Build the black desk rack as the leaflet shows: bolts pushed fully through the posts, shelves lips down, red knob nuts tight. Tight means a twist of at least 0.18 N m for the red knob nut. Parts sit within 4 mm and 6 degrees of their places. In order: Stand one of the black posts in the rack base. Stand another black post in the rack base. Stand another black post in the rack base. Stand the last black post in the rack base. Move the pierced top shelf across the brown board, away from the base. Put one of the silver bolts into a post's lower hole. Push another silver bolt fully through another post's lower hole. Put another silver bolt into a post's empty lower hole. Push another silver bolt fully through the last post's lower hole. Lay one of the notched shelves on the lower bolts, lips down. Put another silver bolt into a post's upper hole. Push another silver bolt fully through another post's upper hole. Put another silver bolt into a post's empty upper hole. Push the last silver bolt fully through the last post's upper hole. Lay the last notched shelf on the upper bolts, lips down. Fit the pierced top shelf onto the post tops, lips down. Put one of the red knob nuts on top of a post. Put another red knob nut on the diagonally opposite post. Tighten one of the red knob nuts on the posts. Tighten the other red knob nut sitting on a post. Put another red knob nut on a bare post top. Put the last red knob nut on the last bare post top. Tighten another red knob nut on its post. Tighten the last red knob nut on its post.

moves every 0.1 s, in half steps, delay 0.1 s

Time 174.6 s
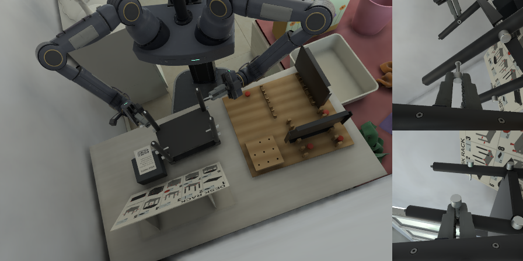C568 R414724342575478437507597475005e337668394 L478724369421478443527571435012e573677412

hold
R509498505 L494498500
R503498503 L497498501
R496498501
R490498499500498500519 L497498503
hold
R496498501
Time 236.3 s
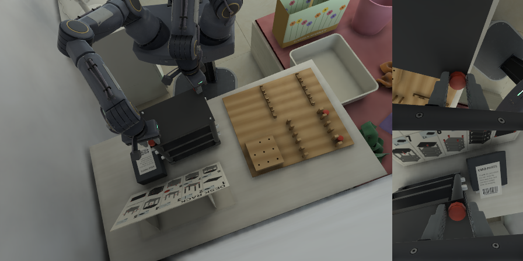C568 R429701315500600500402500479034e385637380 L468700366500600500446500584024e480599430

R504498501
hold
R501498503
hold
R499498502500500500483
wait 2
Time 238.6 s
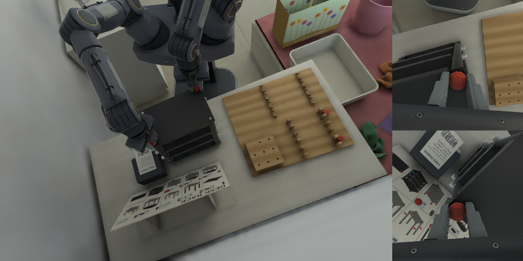C568 R429701315500600500543500590024e393631384 L468700366500600500600500491024e500599423

R501500503501626498500 L499502502500628500500
R501500503501626498500 L499502502500628500500
R501500503501628498500 L501502503500630500500
R501500503500626500500 L501502503498628499500
R499500502500624500500 L501502503498626499500
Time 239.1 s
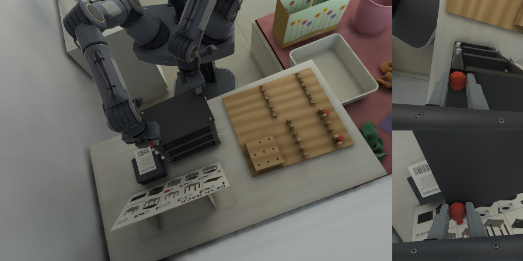C568 R429701315500600500600500498024e398628386 L468700365500600500534500406024e506601420

R499500502501626498500 L501502503501626498500
R499500502501628498500e514498503 L501502503501628498500e510506489
R501500503500624500500 L501502503498626499500
R501500503500624500500 L501502504498626499500
R501500503498626499500 L501502503500628500500
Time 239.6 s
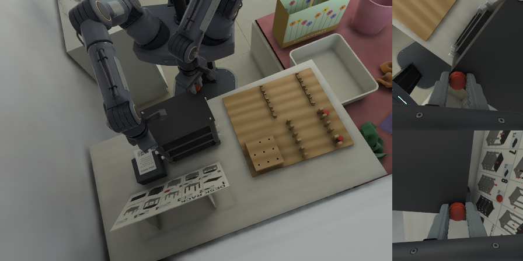C568 R429701315500600500542500409024e404626387 L468700366500600500431500428024e511602418

R499500502498626499500 L501502503500628500500
R499500502500626500510 L501502503500628500510
R499500502500626500500 L501502503501626498508
R499500502498570499500 L501502503501572498500
R499500502498476499500 L499502502500478500500
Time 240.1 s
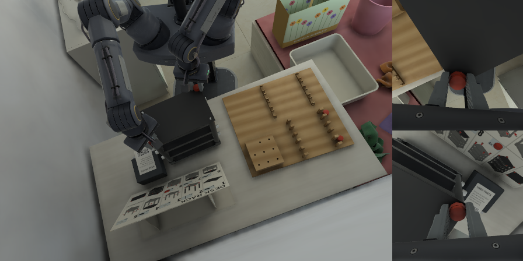C568 R429701315500600500436500423024e410625389 L468701366500600500405500532026e515604415

R499498502500404500500 L499498502499404502500
R499498504500376500500 L499498502500376500500
R499498504500376500500 L499498502500376500500
R499498502500376500500 L497498501498376499500e475490510
R497498501500376500500 L499498502498376499500
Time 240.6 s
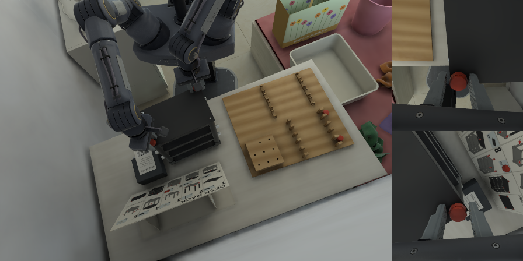C568 R429701315500600500499500400034e406625389 L468701366500600500406500466032e513603417

R497498501500376500500 L499500504500376500500
R499498502500376500500 L499500502500376500500
R501498503500376500500 L499498502500376500500
R499500502500374500500 L499498502500374500500
R499500504500374500500e474514489 L499500502500374500500
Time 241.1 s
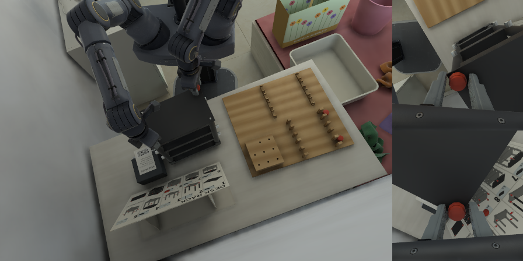C568 R429701315500600500589500455034e401627387 L468701366500600500489500401032e508601419

R499498502500376500500 L499500502500376500500
R499498502500376500500 L499498502500376500500
R499498502500372500500 L501498503499374502500
R501500504500374500500 L501498503500376500500e471494511
R499500502498376499500 L501500503500374500500
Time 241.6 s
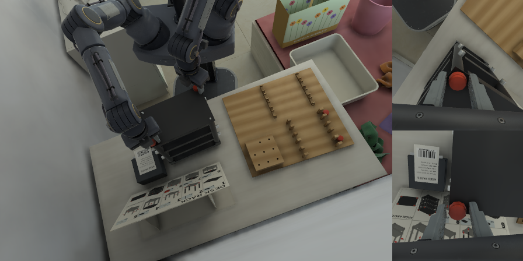C568 R429701315500600500579500561034e395630384 L468701365500600500585500447032e503600422

R499500502498376499500 L497498501500376500500
R499500502499376502500 L499500502500376500500
R501498503499374502500 L499498502500374500500
R501498503500376500500 L501498503498376499500
R499498502500374500500 L499498502498376499500
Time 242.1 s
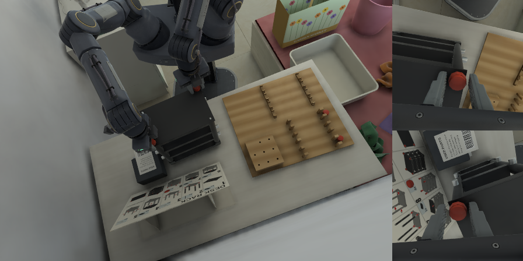C568 R429701315500600500479500598034e391632383 L468701365500600500584500554032e495599425

R499498502500376500500e483520489 L499500504500376500500
R499498502500376500500 L499500502499374502500e453502513
R501500503500374500484 L501500503500374500485
R501500503500374500500 L501498503500376500500
R501498504500402500500 L501498503500402500500
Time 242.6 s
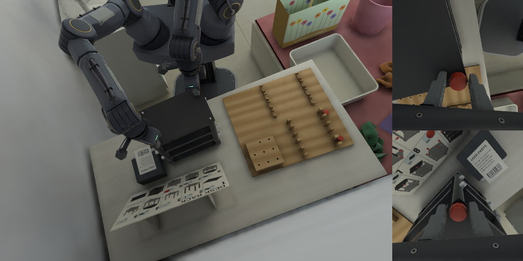C568 R429701315500600500403500523034e387636381 L468701366500600500487500599032e485598429

R499498502498450499500 L499498502498450499500
hold
R499498502500498500500
R501498503500500500494 L501500503500500500500
hold
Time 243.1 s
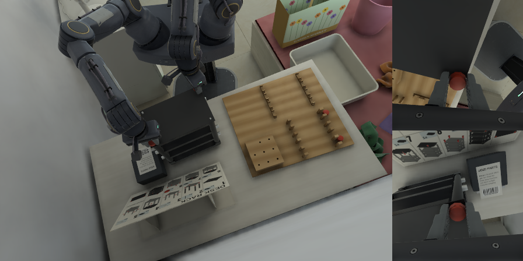C568 R429701315500600500402500479024e385638380 L468701366500600499446501584024e480599431

hold
R499498502500550500500 L501500503500550500493
R499498502500600500500 L501500503500600500504
R501498503500622500500 L501500503500622500500
R501498503500626500500 L501500503500624500500
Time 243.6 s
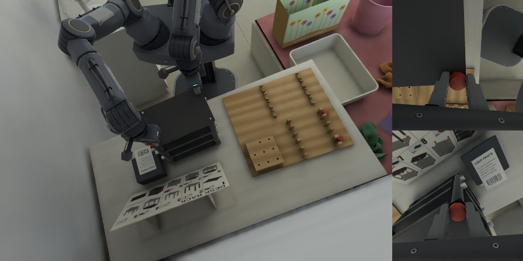C568 R429701315500600500403500523024e386636381 L468701366500600499488501599024e484598429

R501498503500626500500 L501500503500624500500
R501498503500624500500e512494502 L501500503500624500500
R501498503500624500500 L501500503501624498500
R499498502501626498500 L499500502501626498500
R501498503501626498500 L499500502501626498500
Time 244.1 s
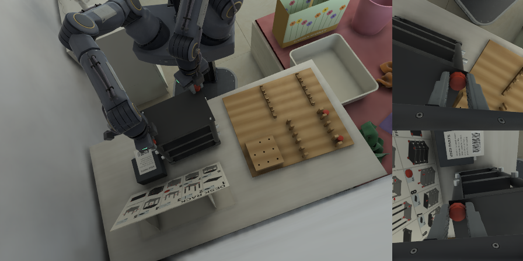C568 R429701315500600500479500598024e390633382 L468701366500600499584500554024e495598425

R501498503500626500500 L501500503501626498500
R501498503500626500500 L501500503500626500500
R499498502500624500500 L501500503500624500500
R499498502500626500500 L499500502501626498500
R501498503500624500500 L499500502501624498500
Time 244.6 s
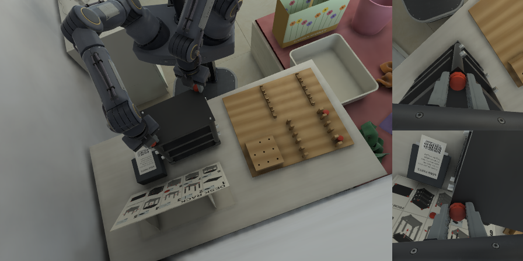C568 R429701315500600500572500570024e395630384 L468701366500600500590500457024e503599422

R501498503498626499500 L499500502500626500500e514504490
R501498503498624499500 L501500503500624500500
R499498502499626497500 L499500502500628500500
R499498502501624498500 L499500502500624500500
R499498502501626498500 L501500503500624500500
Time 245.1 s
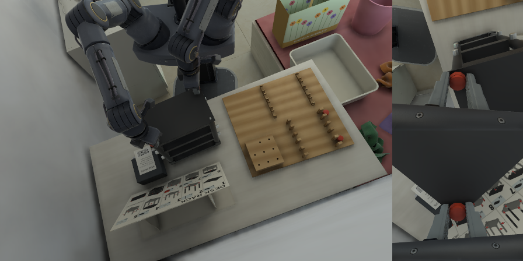C568 R429701315500600500590500455024e400627386 L468701365500600500489500401024e507601419

R501498503500624500500e516498504 L501500503500624500500
R501498503498626499500 L499500504500626500500
R499498502498628499500 L499500504500628500500
R499498502500626500500 L499498502500626500500
R499498502500624500510 L501498503500624500510
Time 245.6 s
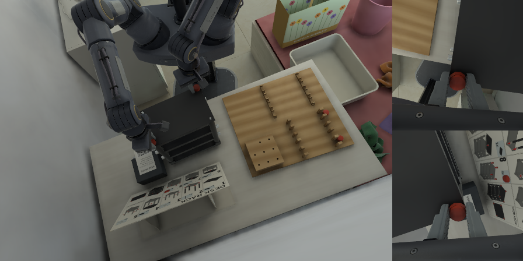C568 R429701315500600500498500400024e405626388 L468701366500600500406500467024e513603417

R501498503498624499500 L499498502500624500509
R499496502498608499500 L499498502498608499500e509506493
R499496502500528500500 L499498502498528499500
R499498504500434500500 L499498502500434500500
R499500504500386500500 L499498502500386500500
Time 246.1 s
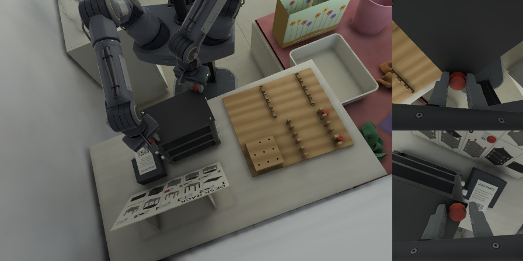C568 R429701315500600500438500422034e410625389 L468701366500600500405500531024e516604415

R497500501500378500500 L499498502500376500500
R499498502500376500500 L499498502500374500500
R499498502500374500500 L499500502500374500500
R499498502500374500500 L499500504500376500500
R499500502500374500500 L499500504500374500500
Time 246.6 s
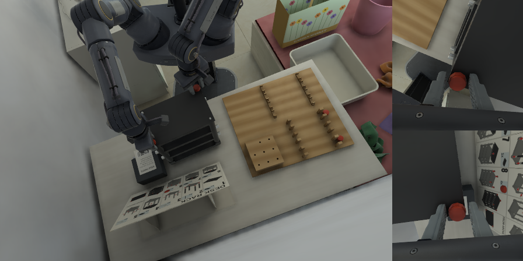C568 R429701315500600500542500409034e404626388 L468701365500600500430500429033e512602417

R499498504500374500500 L499498502500374500500
R499498504500376500500 L499498502500378500500e475494510
R499498502500376500500 L499498502500378500500
R499500502500378500500 L499498502500376500500
R499500502500374500500e474514489 L501498503500374500500
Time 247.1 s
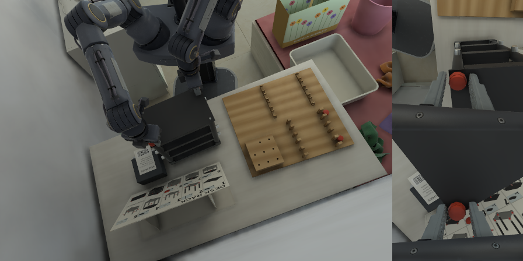C568 R429701315500600500600500499034e399628386 L468701366500600500534500406033e506601420

R499498502500374500500 L499500502500374500500
R499498502500376500500 L499500502500376500500
R501500503500374500500 L499498502500374500500
R501500503500376500500 L501498503500376500500
R499498502498376499500 L499498502500376500500
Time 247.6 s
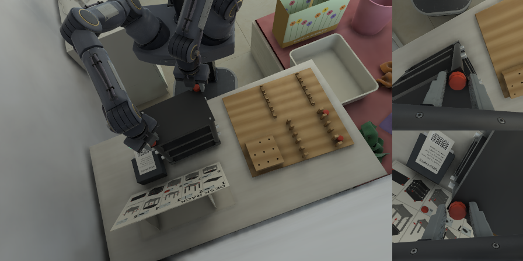C568 R429701315500600500545500589034e393631384 L468701366500600500599500489033e501599423

R499498504498374499500 L499500502500372500500e466496513
R499498504500374500500 L499500502498374499500
R499498502499372502500 L501498504500374500500
R502498501500374500500 L501498503500374500500
R501500503500374500500 L501498503500374500500
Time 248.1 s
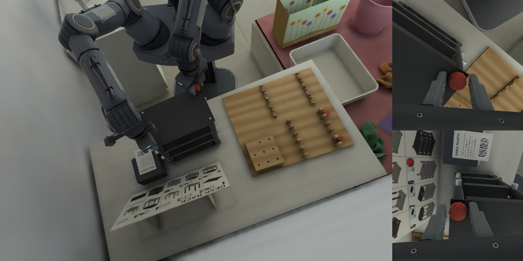C568 R429701315500600500439500579034e389633382 L468701366500600500553500585033e493598426

R499500504500374500484 L499500502498374499484
R499498502498372499500e483518489 L499500504500374500500
R501498503500384500500 L499498502499386502500
R501498503500424500500 L499498502499424502500
R501498503500470500500 L501498503498470499500
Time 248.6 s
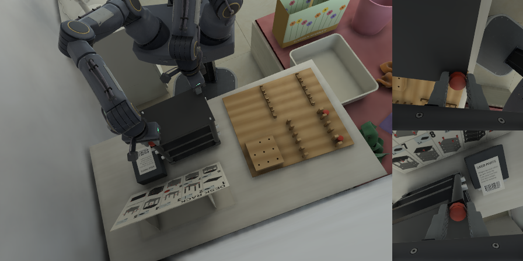C568 R429701315500600500401500484024e386637380 L468701366500600500451500587025e483598429

hold
L501498503500500500500
R499498502500500500494
hold
hold
R501498503498550499500 L501500503500550500500
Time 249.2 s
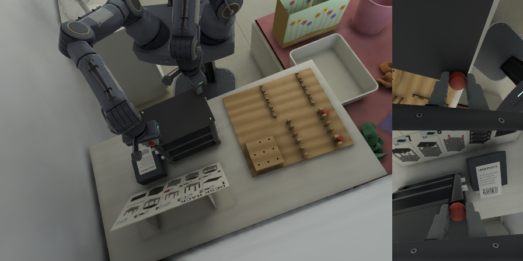C568 R429701315500600500402500479024e385638380 L468701366500600500446500584024e481599430

R501498503498600499500 L501500503501600498500
R501498503500624500500 L501500503500624500500
R501498503500626500500 L501500503500624500500
R501498503500626500500 L501500503500624500500
R501498503500624500500 L499500502500626500500
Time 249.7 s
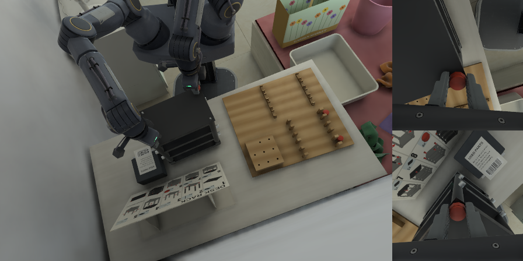C568 R429701315500600500416500554024e388635381 L468701366500600500521500598024e490598427

R501498503500626500500e511494504 L499498502500626500500e526504486
R501498503500626500500 L501498503500624500500
R499498502501628498500 L499498502500626500500
R499498502499624497500 L501498503500624500500
R499498502498626499500 L501498503500628500500
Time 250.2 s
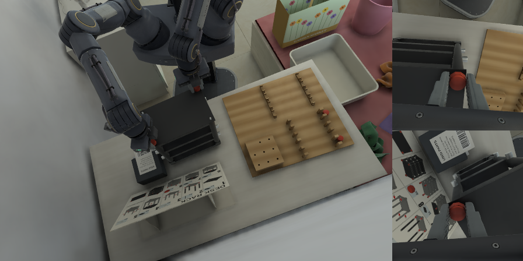C568 R429701315500600500512500599024e391632383 L468701366500600500597500524024e498599424

R501498503500624500500 L501498503500626500500
R502498501500626500500 L499498502500626500500
R499498502500626500500 L499498502501624498500
R499498502500624500500 L499498502498624499500
R499498502498624499500 L499498502500624500500
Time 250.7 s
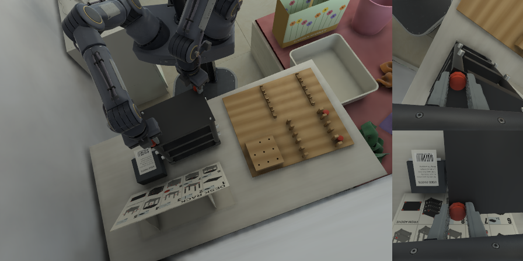C568 R429701315500600500595500531024e397629385 L468701366500600500563500422024e505600421

R501498503498628499500 L501498503500628500500
R501498503500626500500 L499498502500626500500
R501498503501624498500e514498503 L499498502500624500500e511506493
R499498502499626497500 L499498502498624499500
R499498504498626499500 L499498502498626499500
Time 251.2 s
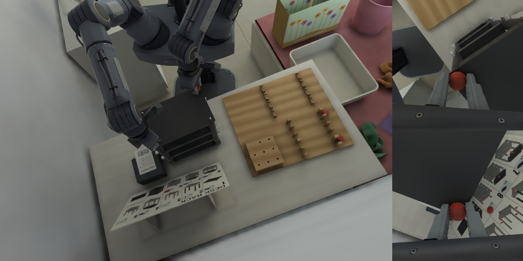C568 R429701315499600500570501428024e402627387 L468701366500600500457500410024e510602418

R501498503500626500500 L499498502500626500500
R501498503500624500500 L501498503500624500500
R499498502498624499510 L499498502500624500510
R499498502498624499500 L501498504500624500509
R499498502500610500500 L499498502500610500500
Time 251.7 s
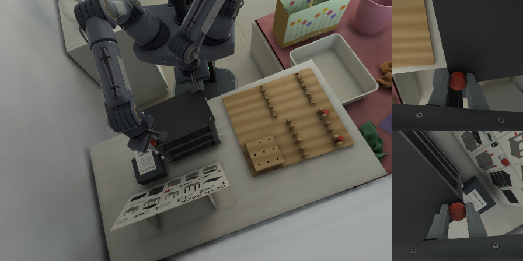C568 R429701315500600500466500406024e408625389 L468701365500600500400500499024e514603416

R499496502500524500500 L499498502500524500500
R499496502498434499500 L499498502500434500500
R497498503498384499500 L499498504500384500500
R499500504500376500500 L499498504500376500500
R499500502502374501500 L499500502500374500500
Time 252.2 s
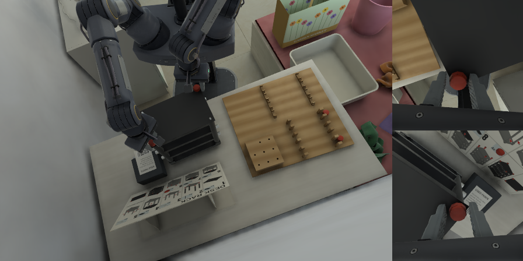C568 R429701315500600499465499406034e408625389 L468701366500600500400500499033e515604416

R499498502500376500500 L499500502500376500500e476492508
R499498502500372500500 L499498502500374500500
R499498504500372500500 L499498504500374500500
R499498502500376500500 L499498502500374500500
R499500502500376500500e472512488 L499500502500374500500
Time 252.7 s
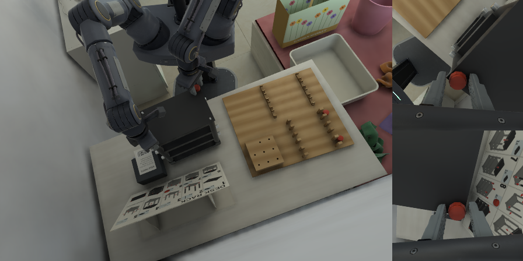C568 R429701315500600500570500428034e402626387 L468701366500600500457500410033e510601419

R499498502500374500500 L499498502500374500500
R499498504500374500500 L499500502500376500500
R499498502500372500500 L499498502500372500500
R499500502500374500500 L501498503500374500500
R499500502500376500500 L501498503500376500500
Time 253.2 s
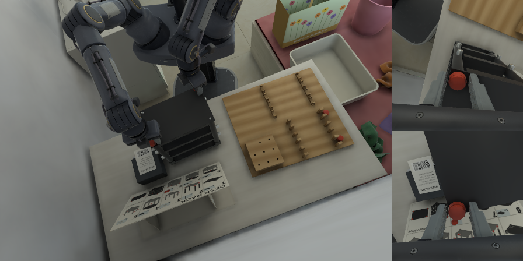C568 R429701315500600500595500532034e396629385 L468701366500600500563500423033e505600421

R501500504500376500500 L499500502500374500500e471496511
R501498503498376499500 L499498502500376500500
R499498502498374499500 L499498502500374500500
R499498502500372500500 L499498502500374500500
R501500503499374502500 L499500502500374500500
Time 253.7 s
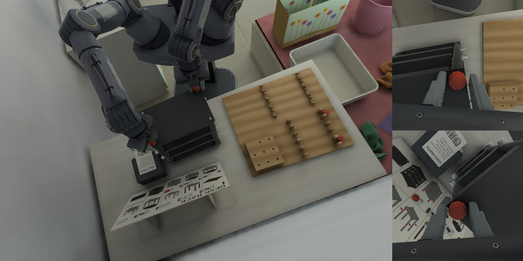C568 R429701315500600500513500599034e391631383 L468701366500600500597500523033e498599424

R499498502499374502500 L501500503498374499500
R499498502500376500500 L501498503498376499500e460498516
R499498502500376500500 L499498504499376502500
R501500504500376500484e483520489 L499498502499376502484
R501498503500376500500 L501500503500376500500
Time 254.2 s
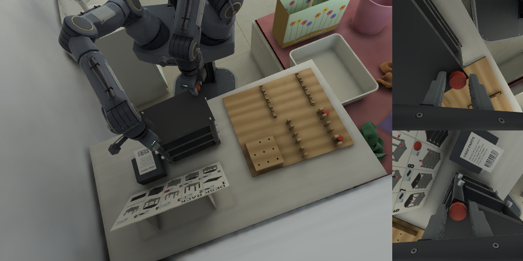C568 R429701315500600500422500563034e388635381 L468701366500600500531500595033e489598427

R499500502500384500500 L499500502500384500500
R499498502498422499500 L499498502500424500500
L501498503500470500500
R501498503500496500500
hold
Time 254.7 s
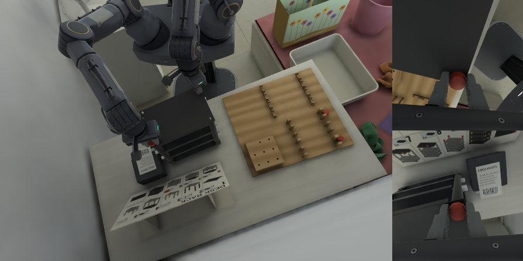C568 R429701315500600500402500479024e385638380 L468701366500600500446500584025e481599430

R501498503500500500493
R501498503500500500504
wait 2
R501498503500550500500 L501498503500550500500
R499498502500600500500 L501498503500600500500
R501498503500622500500 L501498503500622500500
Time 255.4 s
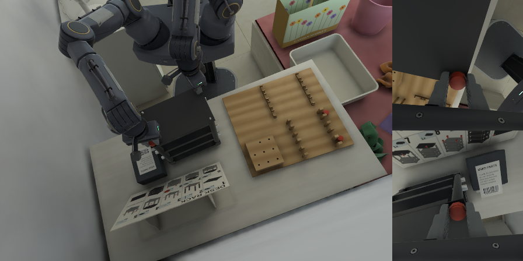C568 R429701315500600500400500491024e386637380 L468701366500600500457500590024e483599429

R499498502500624500500 L501498503500624500500
R501498503500626500500 L499498502500626500500
R501498503500628500500 L499498502500626500500
R501498503500626500500e511492504 L501498503500626500500
R501498503498624499500 L501498503500626500500
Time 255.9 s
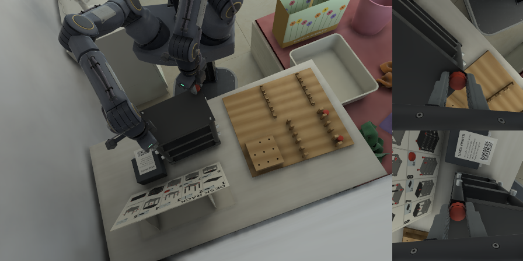C568 R429701315500600500448500585024e390633382 L468701366500600500561500579024e494598425

R499498502498626499500 L501498503500626500500
R499498502500624500500 L499498502500624500500
R499498502500624500500 L499498502501624498500
R499498502500628500500 L499498502501626498500e516506491
R499498502500628500500 L501498503500626500500
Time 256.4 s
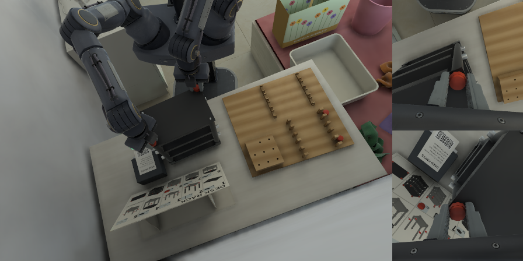C568 R429701315500600500554500584024e393630384 L468701366500600500598500479024e502599422

R501498503500626500500 L501498503500626500500
R501498503500624500500 L501498503500624500500
R501498503498624499500 L499498502500624500500
R499498502499626497500 L499498502498628499500
R499498502501628498500 L499498502498628499500
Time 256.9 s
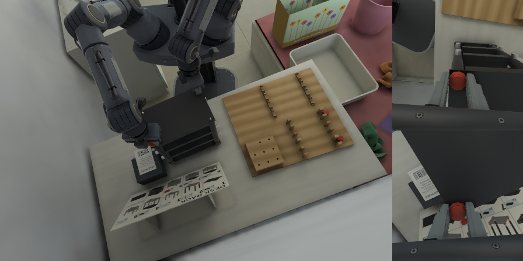C568 R429701315499600500599501488024e399628386 L468701366500600500524500403024e507601420

R499498502501624498500 L499498502500624500500
R501498503500624500500e516496504 L501498503500624500500
R501498503500624500500 L499498502500624500500
R499498504498626499500 L499498504500624500500
R499498504498624499500 L499498502500624500500
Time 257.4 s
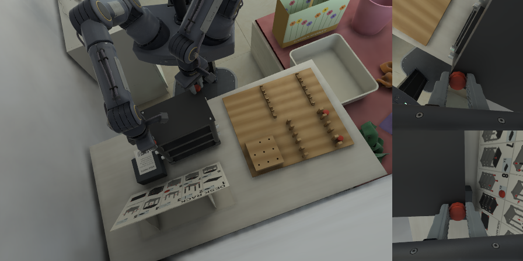C568 R429701315500600500531500405024e404626387 L468701365500600500422500438024e512602417

R499496502500628500510 L501496503500628500510e511508493
R501496503500626500500 L501496503500626500509
R499496502500610500500 L499496504498610499500
R501496503498524499500 L499498504498526499500
R499500502500434500500 L499500502500434500500
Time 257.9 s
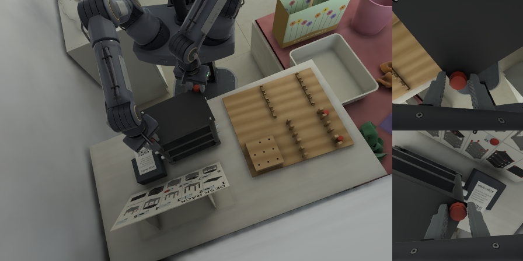C568 R429701315500600500431500428034e410625389 L468701366500600500408500539034e516604415

R497500503500384500500 L499500502500384500500
R497500503500374500500 L497498501500374500500
R499498502500376500500 L499498502500376500500
R499498502500376500500 L499498502500376500500
R499498502500376500500 L499500502500376500500
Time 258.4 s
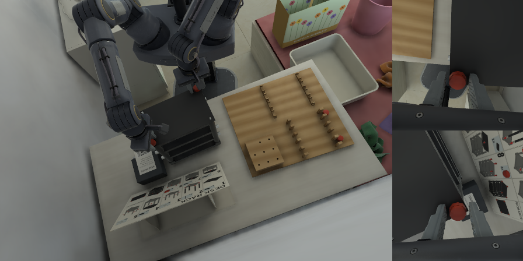C568 R429701315500600500510500401034e405626388 L468701366500600500410500456033e513603417

R499498504500374500500 L499500504500374500500
R499498502500376500500 L501498503500376500500
R499500502500374500500 L499498502500374500500
R499500502500376500500e474512489 L499498502500376500500e475492510
R499498504500374500500 L499500504500374500500
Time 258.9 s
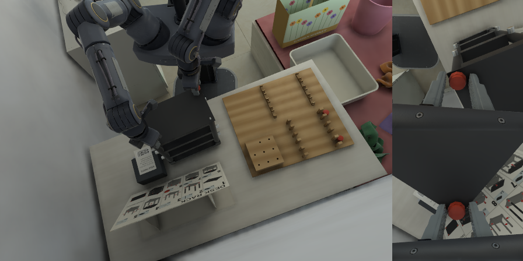C568 R429701315500600500594500465034e400627386 L468701366500600500500500400033e508601419

R499498504500376500500 L499500502500374500500
R499498502500376500500 L499500502500376500500
R501500503500372500500 L499498502500374500500
R499500502500374500500 L501498503500374500500
R499500502498376499500 L501498503498376499500
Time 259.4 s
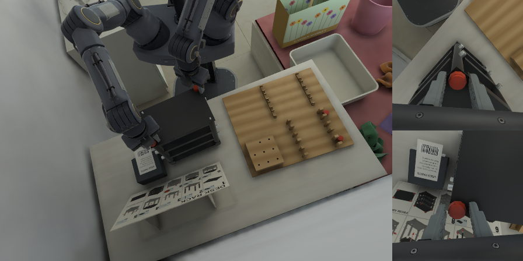C568 R429701315500600500571500570034e394630384 L468701366500600500591500458033e502600422

R499498502498374499500 L499498502498374499500
R501498503500374500500 L499498502500374500500
R501498503500372500500 L499498502499372502500e464498512
R499498502500376500500 L499500502499376502500
R499498504498374499500 L499500504500374500500
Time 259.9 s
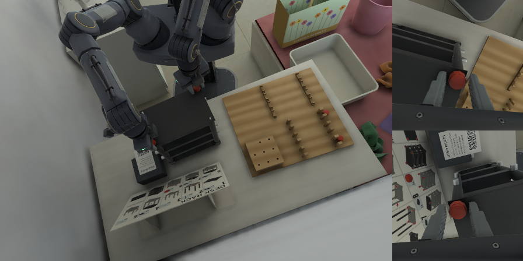C568 R429701315500600500468500595034e390633382 L468701365500600500577500563033e496599425

R499498502499376502500e482520491 L501498503500376500500
R501500503499374502466 L501498503500374500467
R499500502500376500500 L501500503500376500500
R499498502500380500500 L499500502500382500500
R499498502500424500500 L499498502498424499500
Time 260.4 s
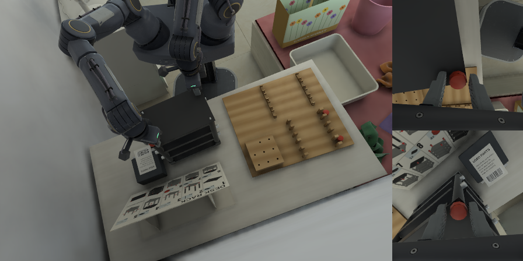C568 R429701315500600500401500513034e386637380 L468701366500600500477500597033e485598429

R501498503500470500500
L501498503500496500500
hold
L501498503500500500500
hold
